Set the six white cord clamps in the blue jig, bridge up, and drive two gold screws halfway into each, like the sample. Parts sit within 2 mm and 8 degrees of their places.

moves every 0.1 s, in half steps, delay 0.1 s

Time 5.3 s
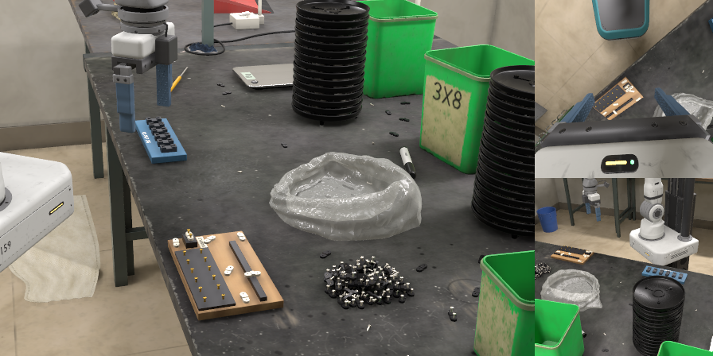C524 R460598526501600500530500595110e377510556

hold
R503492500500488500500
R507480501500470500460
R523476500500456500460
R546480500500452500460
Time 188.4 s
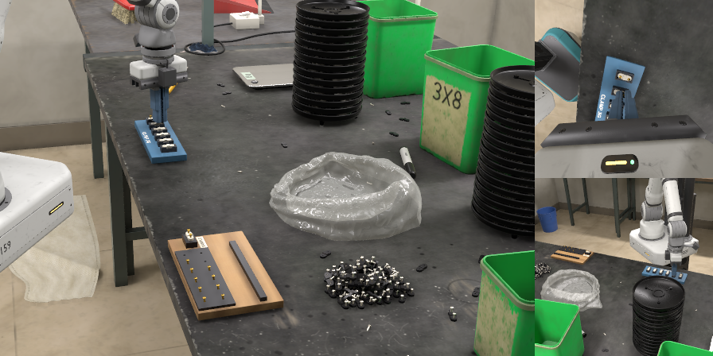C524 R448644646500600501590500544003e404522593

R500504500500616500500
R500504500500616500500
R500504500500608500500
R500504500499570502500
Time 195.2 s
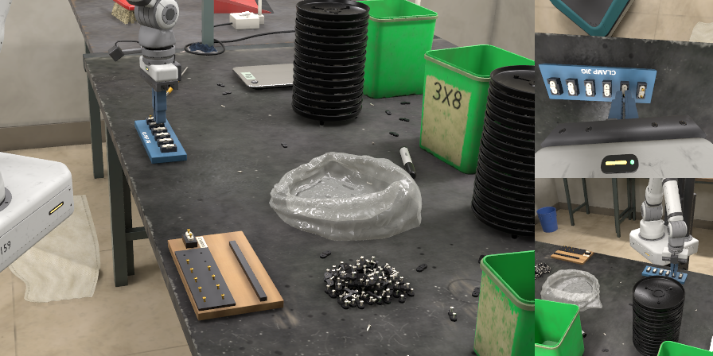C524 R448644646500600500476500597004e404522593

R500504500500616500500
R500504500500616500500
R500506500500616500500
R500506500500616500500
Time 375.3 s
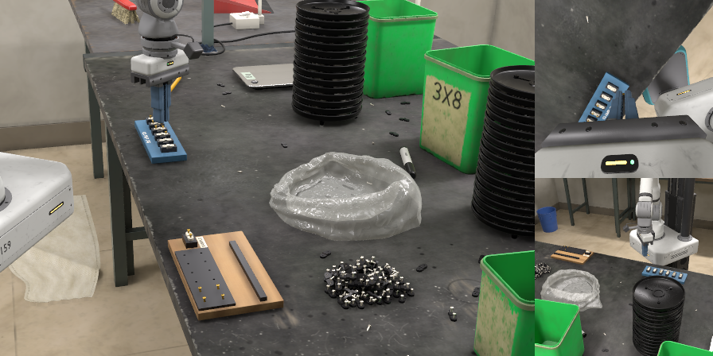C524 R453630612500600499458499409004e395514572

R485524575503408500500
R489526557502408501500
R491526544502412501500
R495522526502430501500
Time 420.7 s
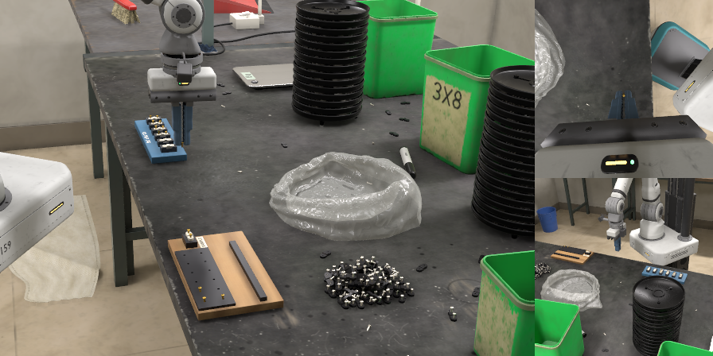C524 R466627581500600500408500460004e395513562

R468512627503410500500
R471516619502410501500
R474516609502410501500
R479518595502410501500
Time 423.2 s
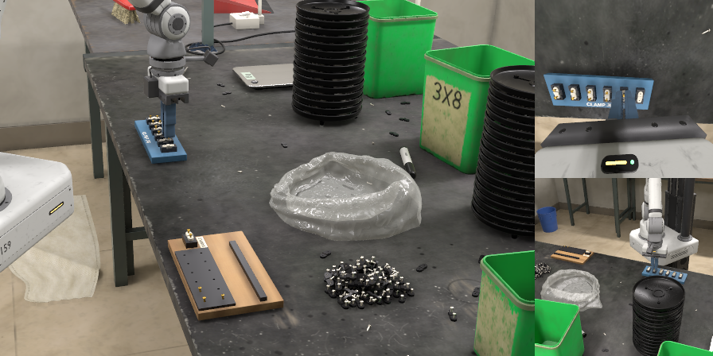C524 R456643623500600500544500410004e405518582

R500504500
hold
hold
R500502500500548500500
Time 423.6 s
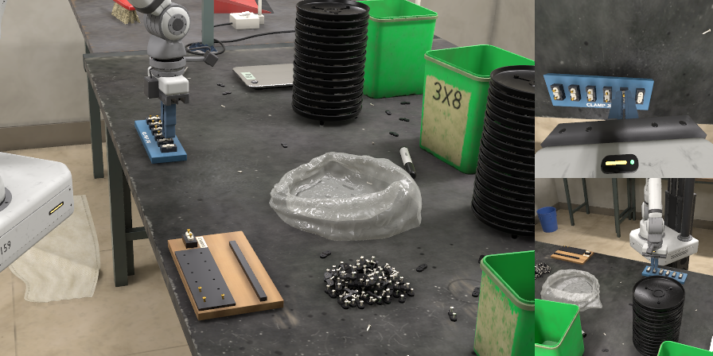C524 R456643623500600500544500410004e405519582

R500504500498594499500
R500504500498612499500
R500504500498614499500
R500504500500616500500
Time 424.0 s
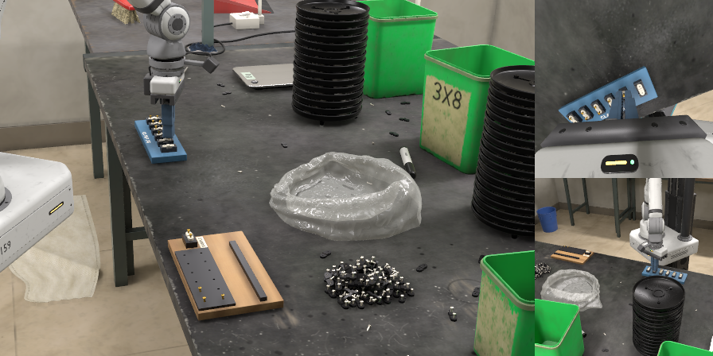C524 R456643623500600500473500404004e405519582

R500504500500616500500
R500504500500616500500
R500504500498614499500
R500504500498614499500
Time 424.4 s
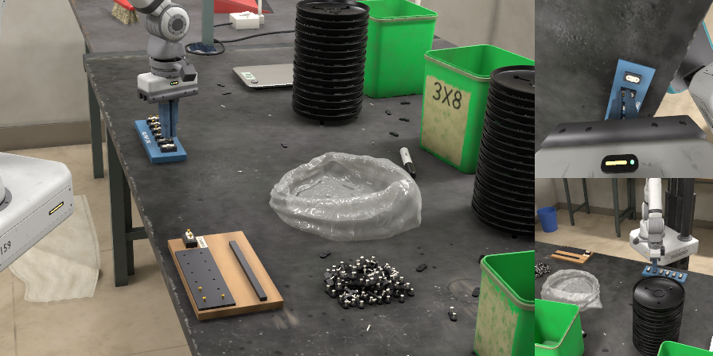C524 R456643623500600500410500456004e405519582

R500504500500616500500
R500504500500616500500
R500504500500616500500
R500504500500616500500
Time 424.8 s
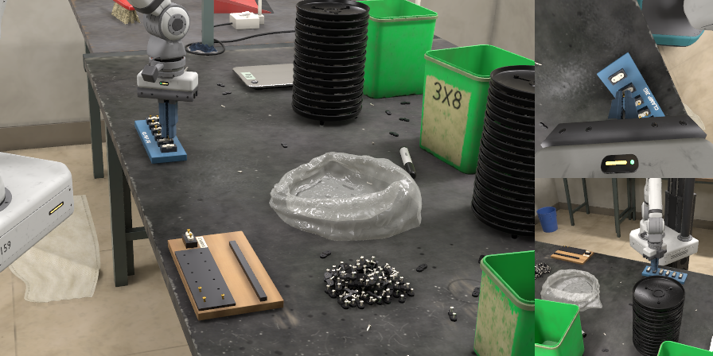C524 R456643623500600500407500537004e405519582

R500504500500614500500
R500504500500614500500
R500504500500616500500
R500504500500616500500
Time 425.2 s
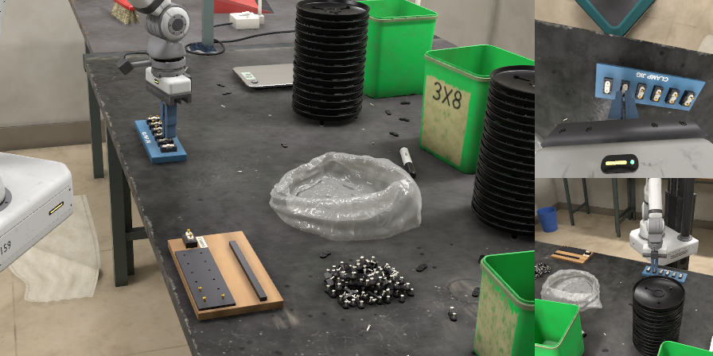C524 R456643623500600500465500594004e405519582

R500504500500616500500
R500504500500616500500
R500504500500616500500
R500504500500614500500
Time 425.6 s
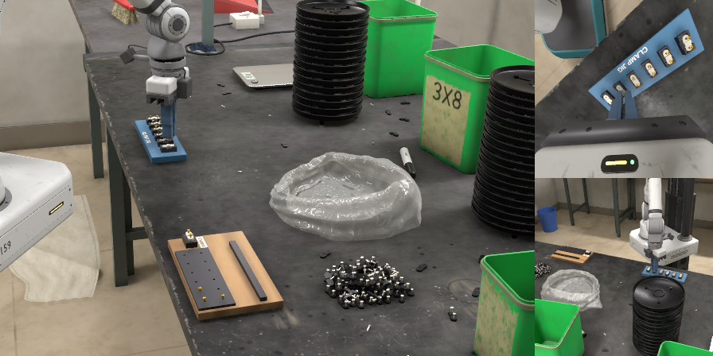C524 R456643623500600500546500589004e405519582

R498504499500614500500
R498504499498616499500
R500504500498616499500
R500504500500616500500
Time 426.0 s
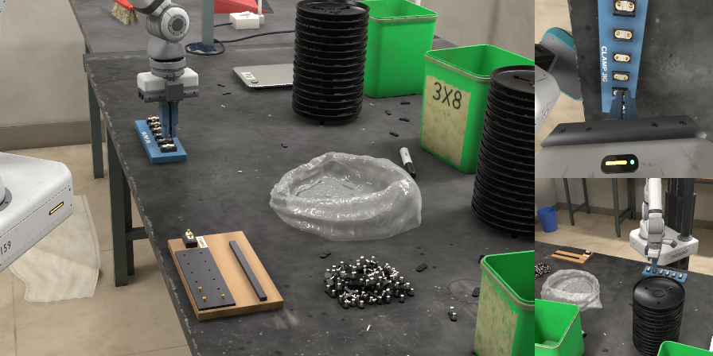C524 R456643623500600500597500526004e405519582

R500504500500616500500
R500504500500616500500
R500504500498606499500
R500504500498568499500
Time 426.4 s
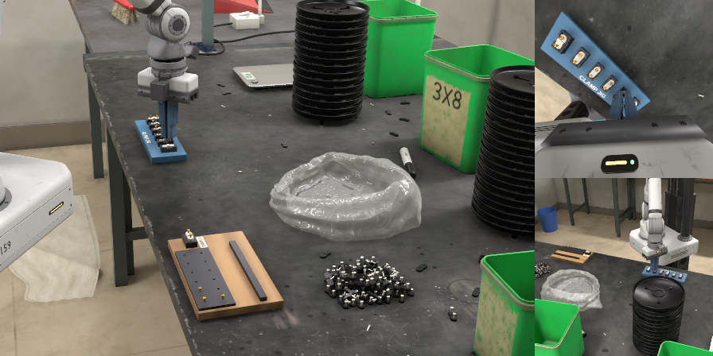C524 R456643623500600500585500448004e405519582

R500504500500528500500
hold
hold
R500502500
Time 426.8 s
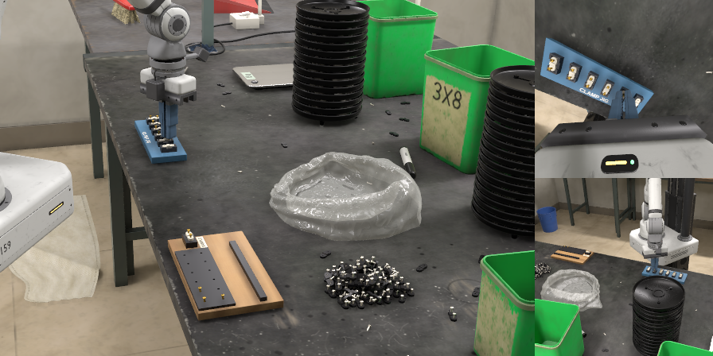C524 R456643623500600500578500438004e405519582

R500500500500500500510
R500500500500500500506
hold
hold
R500498500500492500500
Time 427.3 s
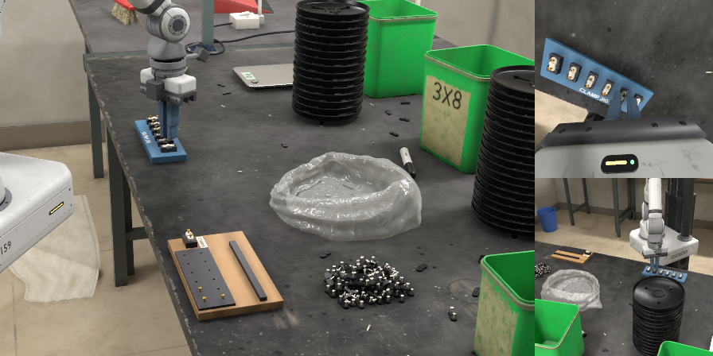C524 R456643623500600500578500438009e405519582

R500498500500450500500
R500496500500406500500
R500498500500384500500
R500498500502380501500
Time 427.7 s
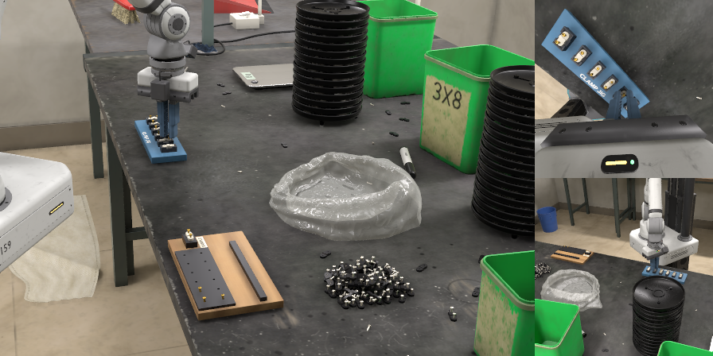C524 R456643623500600500599500489009e405518582

R500500500502380501500
R500500500500380500500
R500500500500378500500
R500500500500378500500
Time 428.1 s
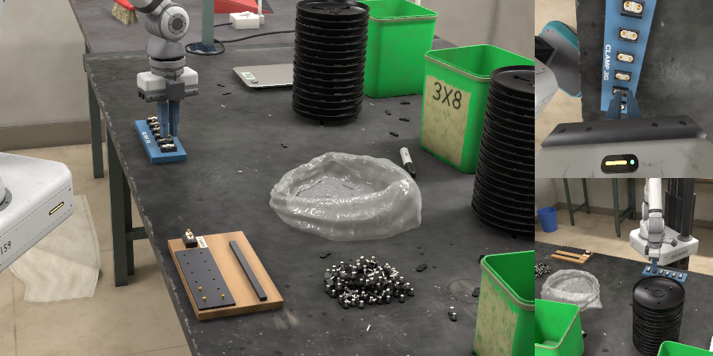C524 R456643623500600500571500570009e405518582

R500500500502380501500
R499500502502380501500
R500500500500380500500
R500500500500378500500
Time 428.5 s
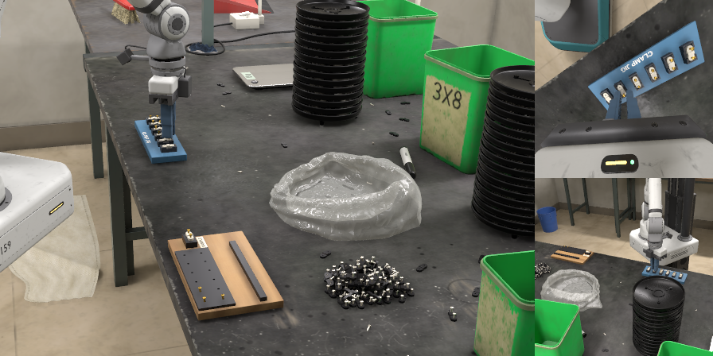C524 R456643623500600500492500600009e405518582

R500498500500378500500
R500500500500380500500
R500500500500380500500
R500500500499380502500
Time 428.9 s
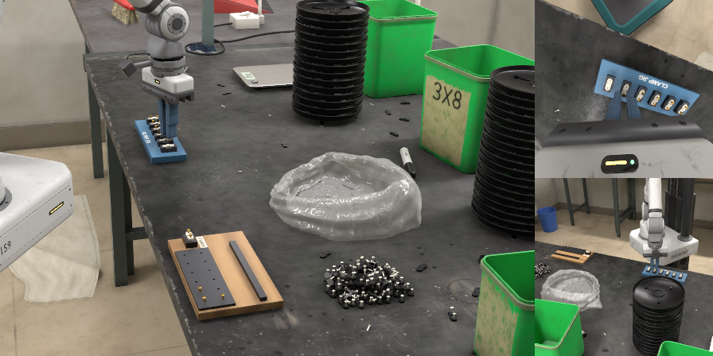C524 R456643623500600500418500557009e405518582

R500500500500380500500
R500500500500378500500
R500498500500378500500
R500498500500388500500
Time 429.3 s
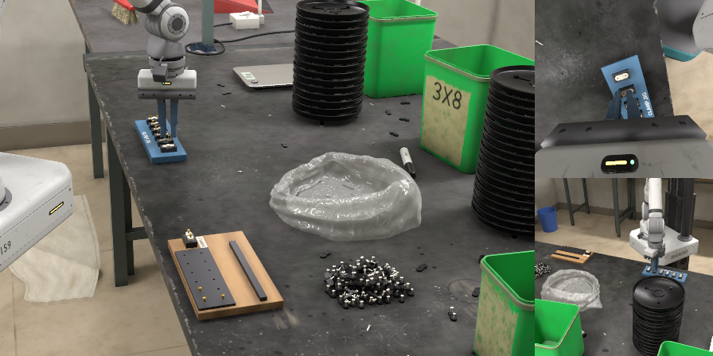C524 R456643623500600500404500472009e405518582

R500500500500428500500
hold
R500500500500496500500
hold
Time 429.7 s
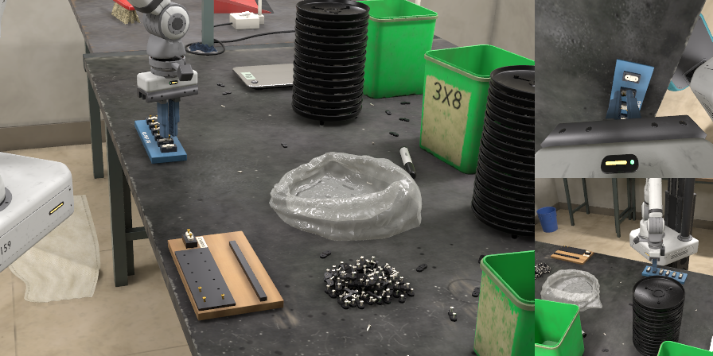C524 R456643623500600500418500443009e405518582

R500500500500492500500
R500500500500452500500
R500500500500408500500
R500500500502384501500
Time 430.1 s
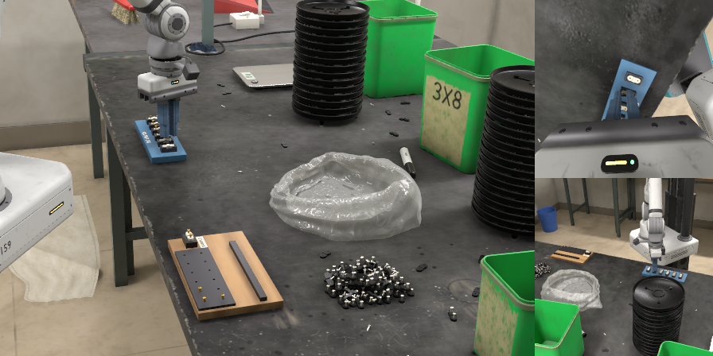C524 R456643623501600500441500419009e405518582

R500500500502380501500
R500500500500380500500
R500500500500384500500
R500500500500416500500
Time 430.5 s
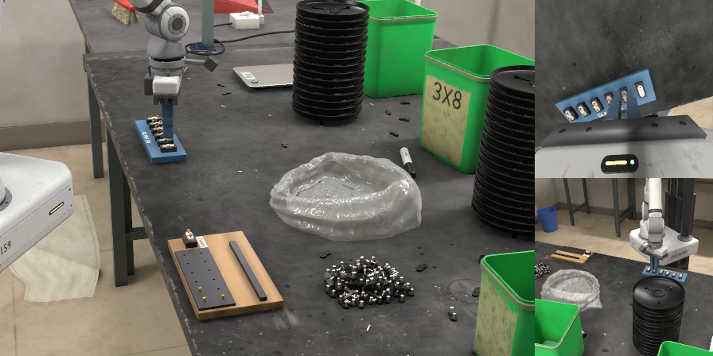C524 R456643623500600500524500403009e405518582

R500500500500454500500
R500500500500480500500
hold
hold
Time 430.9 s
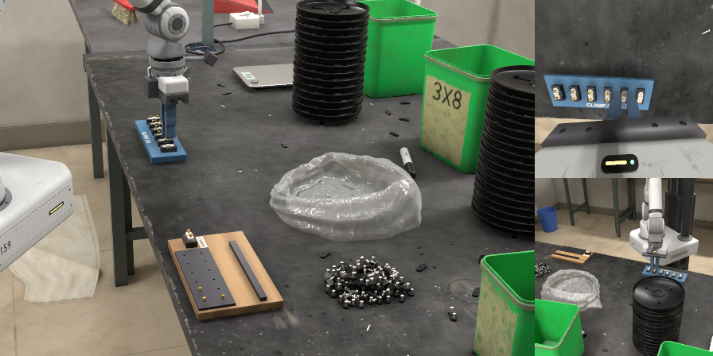C524 R456643623500600500544500410009e405518582

hold
R500500500500500500491
hold
hold
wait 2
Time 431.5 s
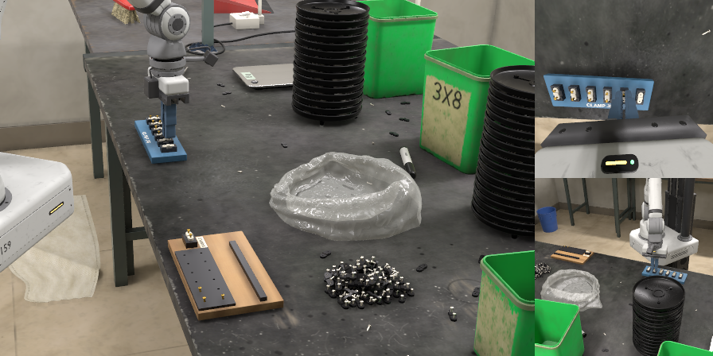C524 R456643623500600500544500410004e405519582

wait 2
R498502499
R498504499500526500500
R500504500500570500500
R500504500500602500500
R500504500500614500500
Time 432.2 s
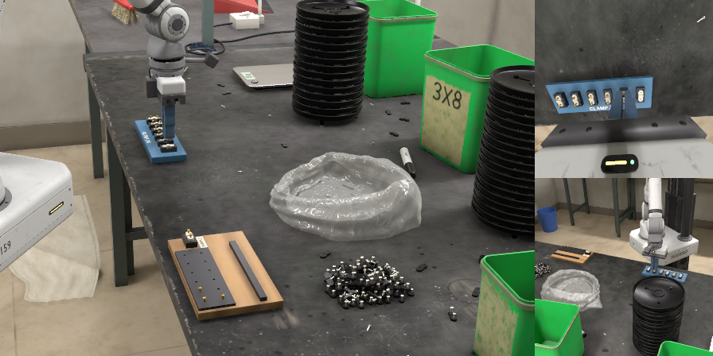C524 R456643623500600500514500401004e405519582

R500504500500616500500
R500504500500616500500
R500504500498614499500
R500504500498614499500
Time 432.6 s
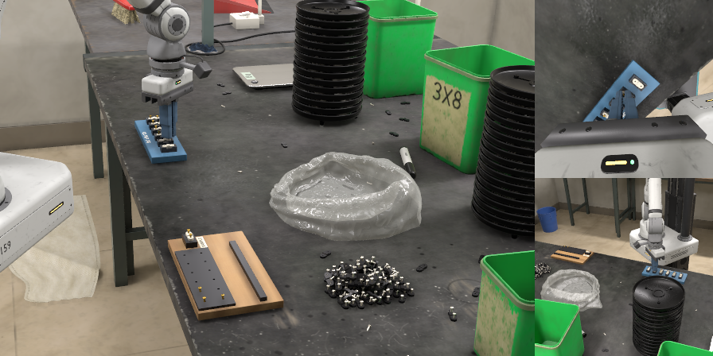C524 R456643623500600500436500423004e405519582

R500504500500616500500
R500504500500616500500
R500504500500616500500
R500504500500616500500
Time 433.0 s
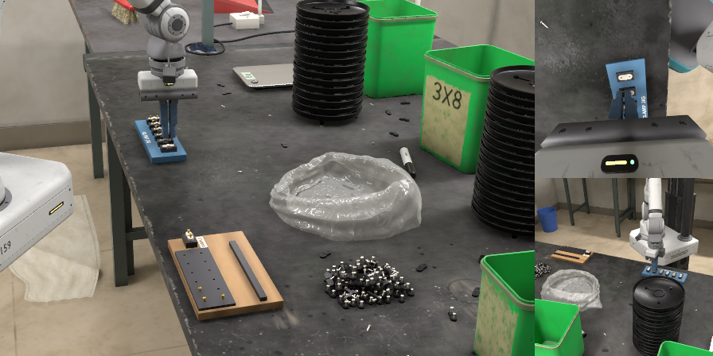C524 R456643623500600500400500496004e405519582

R500504500500616500500
R500504500500616500500
R500504500500614500500
R500504500500614500500
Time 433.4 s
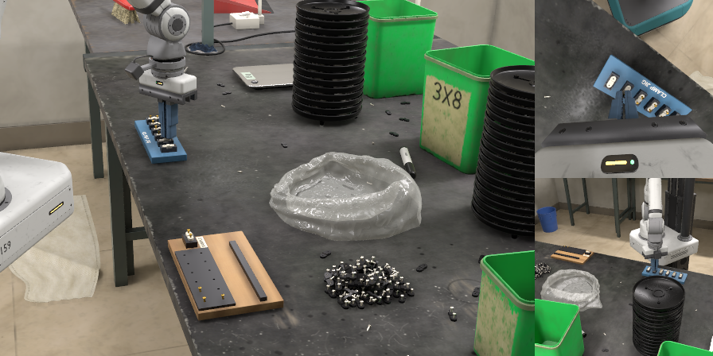C524 R456643623500600500430500571003e405519582

R500504500500616500500
R500504500500616500500
R500504500500616500500
R500504500498616499500
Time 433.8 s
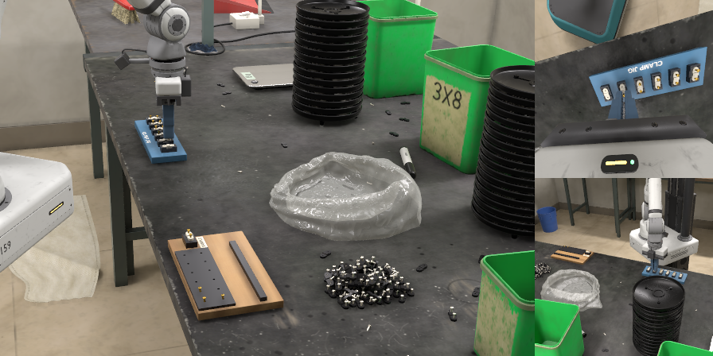C524 R456643623500600500505500600003e405519582

R500504500498616499500
R500504500500616500500
R500504500500616500500
R500504500500616500500
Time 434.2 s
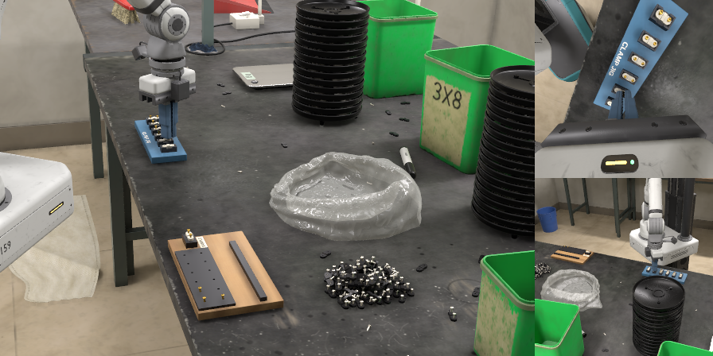C524 R456643623500600500578500563003e405519582

R500504500500614500500
R500504500500614500500
R500504500498616499500
R500504500498616499500
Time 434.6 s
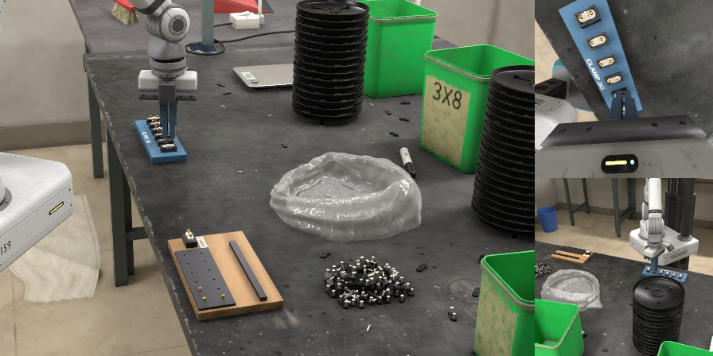C524 R456643623500600500599500485004e405519582

R500504500498590499500
R500504500500546500500
hold
hold
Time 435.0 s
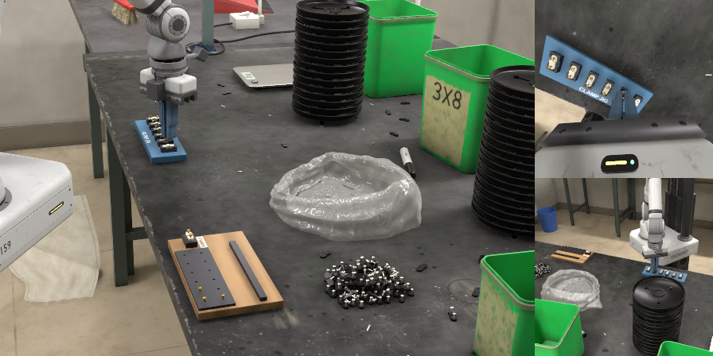C524 R456643623500600500579500439004e405519582

R500502500
R500500500500502500510
R500500500500502500506
hold
hold
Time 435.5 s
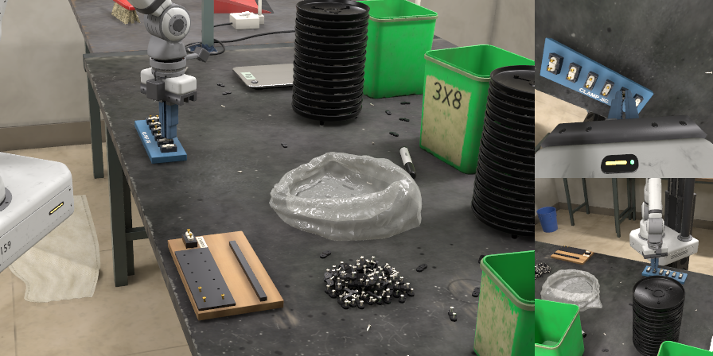C524 R456643623500600500578500438009e405519582

R500500500500492500500
R500498500500450500500
R499496502500406500500
R499498502500384500500
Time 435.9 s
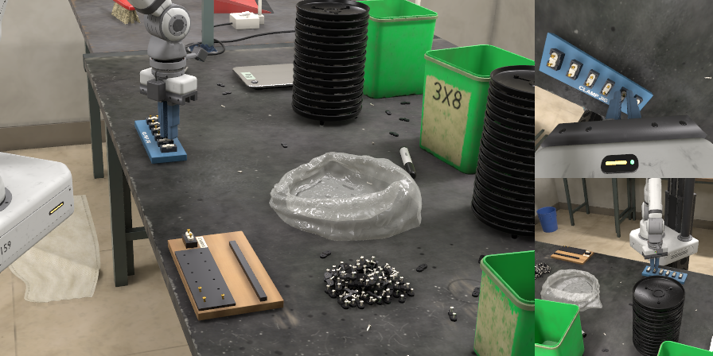C524 R456643623500600500591500458009e405519582

R500500500502380501500
R501500498502380501500
R500500500502380501500
R498500499500378500500
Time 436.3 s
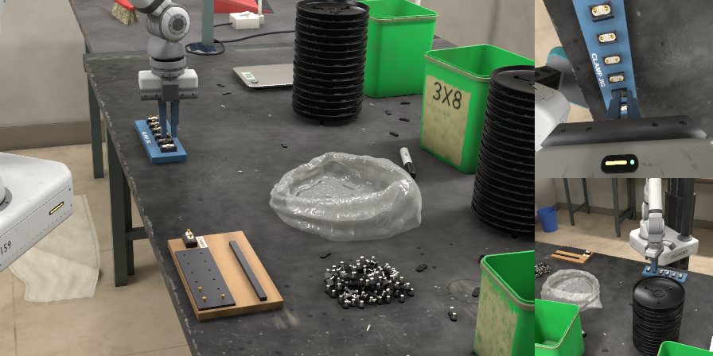C524 R456643623500600500590500543009e405519582

R500500500500378500500
R500498500500380500500
R500500500500380500500
R500500500500380500500
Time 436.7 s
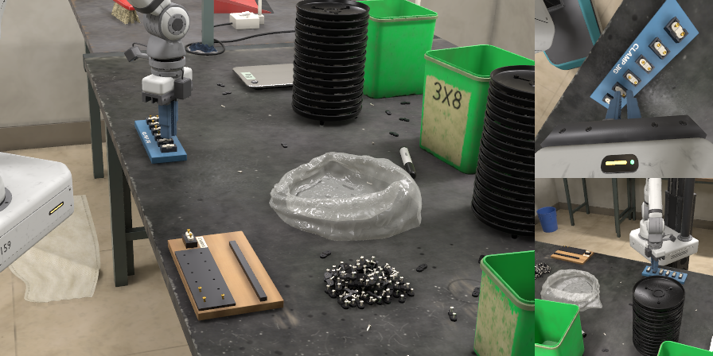C524 R456643623500600500524500597009e405518582

R500500500500380503500
R500500500499378502500
R500500500500378500500
R500498500502380501500
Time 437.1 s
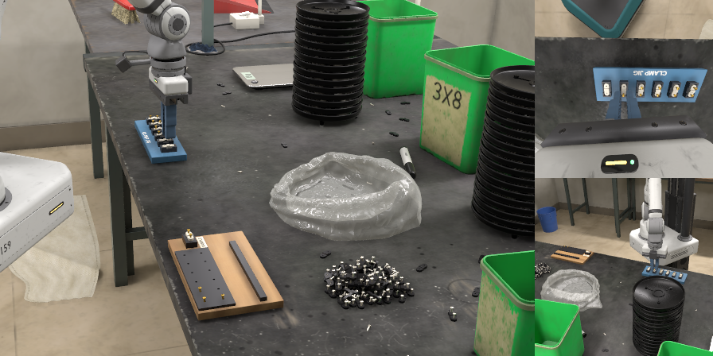C524 R456643623500600500440500580009e405519582

R500498500502380501500
R500500500500380500500
R498500499500378500500
R500500500500378500500
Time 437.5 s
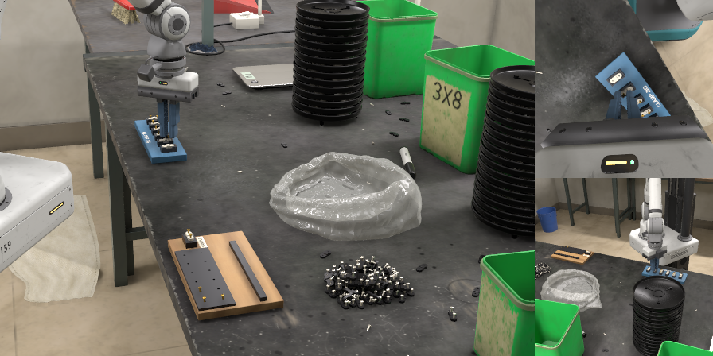C524 R456643623500600500400500505009e405518582

R500500500500380500500
R500500500500380500500
R500500500500380500500
R500500500502380501500
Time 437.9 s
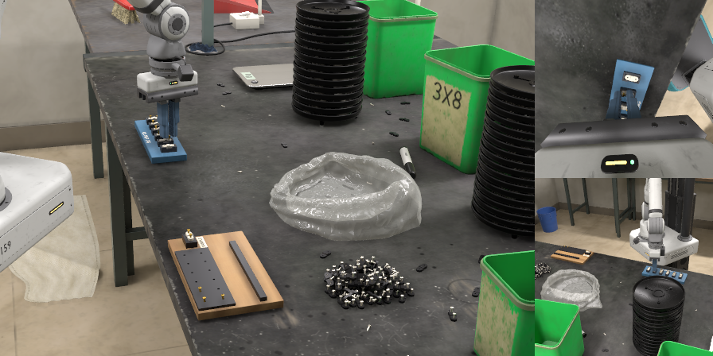C524 R456643623500600500433500426009e405518582

R500500500502378501500
R500500500500378500500
R500500500500386500500
R500500500500418500500
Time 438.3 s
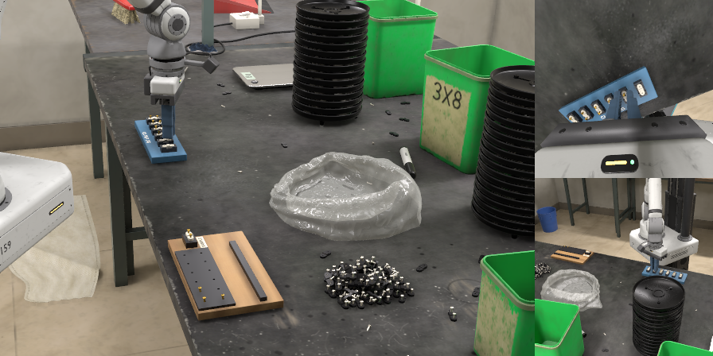C524 R456643623500600500514500401009e405519582

R500500500500454500490
R500500500500480500500
hold
hold
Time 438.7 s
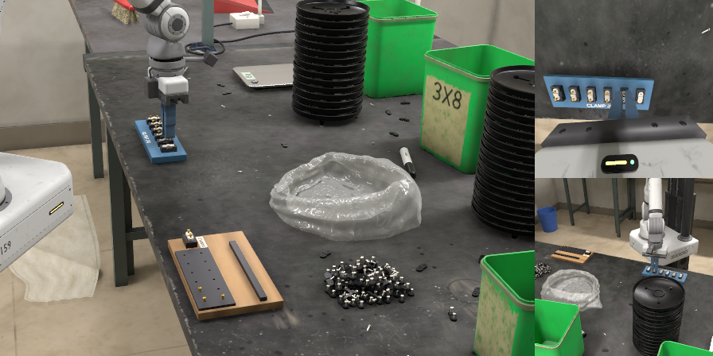C524 R456643623500600500544500410004e405519582

R500500500500500500500
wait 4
R500502500
R500504500500508500500
R500504500500546500500
R500504500500588500500
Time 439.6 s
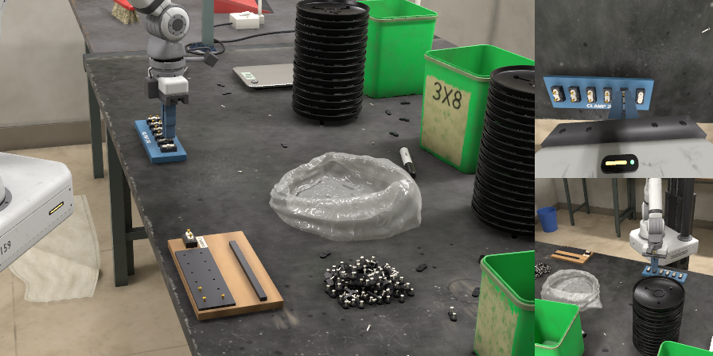C524 R456643623500600500532500405004e405519582

R500504500500610500500
R500504500500616500500
R500504500500616500500
R498504499500616500500
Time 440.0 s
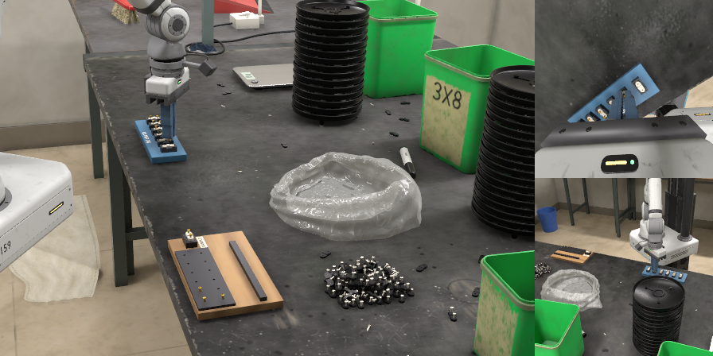C524 R456643623500600500454500411004e405519582

R498504499500616500500
R500504500500616500500
R500504500499616502500
R500504500499616502500
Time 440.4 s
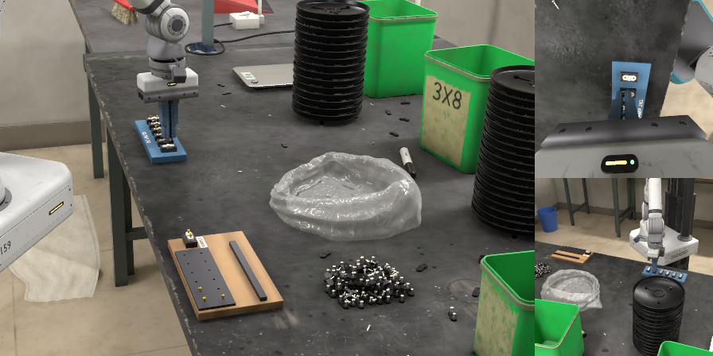C524 R456643623500600500403500475004e405519582

R500504500498614499500
R500504500498614499500
R499504502500616500500
R499504502500616500500
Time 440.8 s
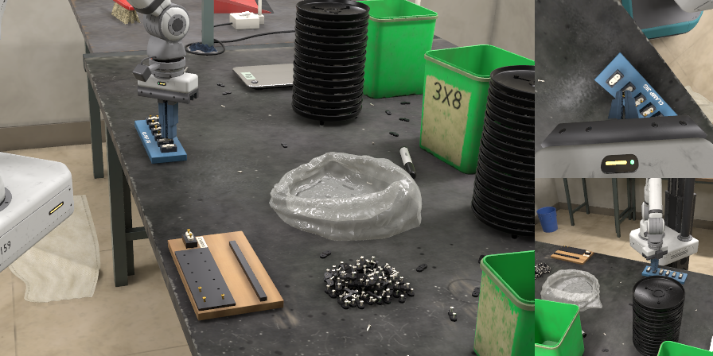C524 R456643623500600500416500555004e405519582

R500504500500616500500
R500504500500616500500
R500504500500616500500
R499504502500616500500
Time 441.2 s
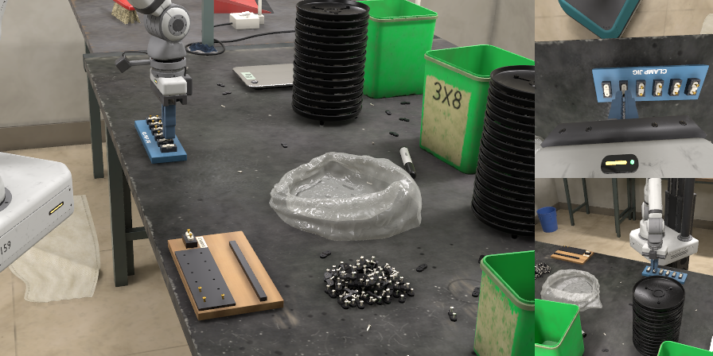C524 R456643623500600500484500599004e405519582

R499504502501616498500
R499504502501616498500
R500504500500616500500
R500504500500616500500
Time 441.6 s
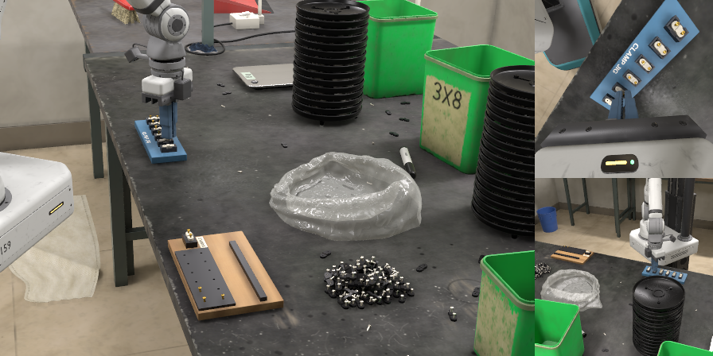C524 R456644623500600500563500578004e405519582

R500504500500616500500
R500504500500614500500
R499504502500616500500
R499504502500616500500
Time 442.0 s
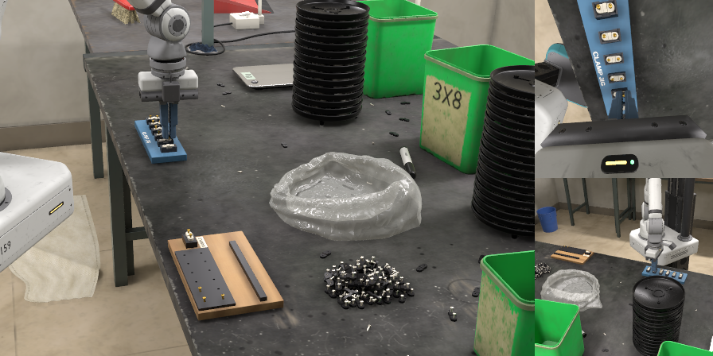C524 R456644623500600500600500506004e405519582

R499504502500616500500
R500504500500608500500
R500504500500570500500
hold
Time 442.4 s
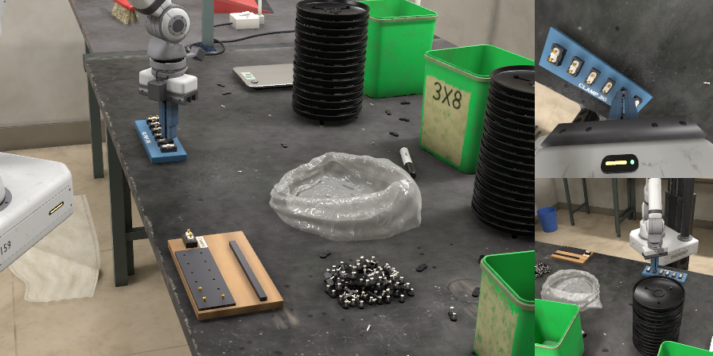C524 R456644623500600500580500440004e405519582

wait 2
R499502502
R499500502500502500510
R499500502500502500506
hold
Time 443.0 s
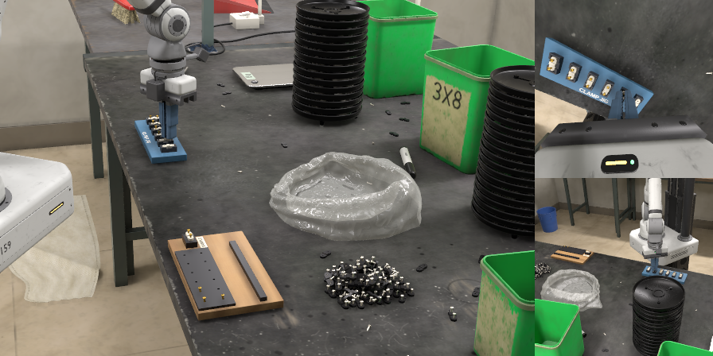C524 R456644623500600500578500438005e405519582

hold
R500500500500492500500
R501498498500450500500
R500498500500406500500
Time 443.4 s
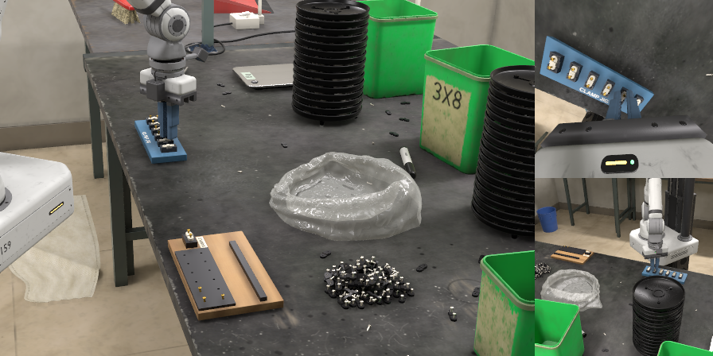C524 R456644623500600500587500450009e405519582

R500498500500384500500
R500500500502380501500
R500500500502380501500
R500500500500380500500
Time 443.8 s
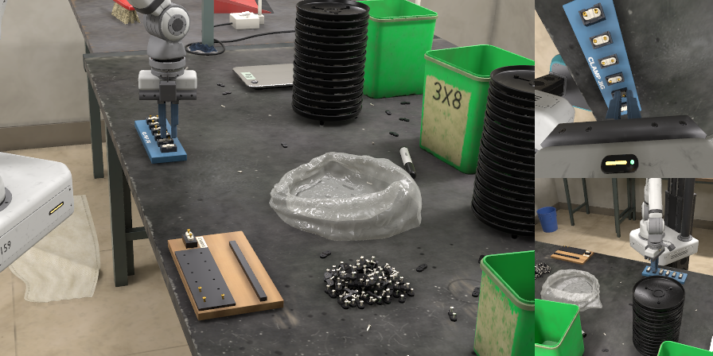C524 R456643623500600500594500533009e405519582

R500498500500380500500
R500500500500378500500
R500500500500378500500
R498500499500380500500
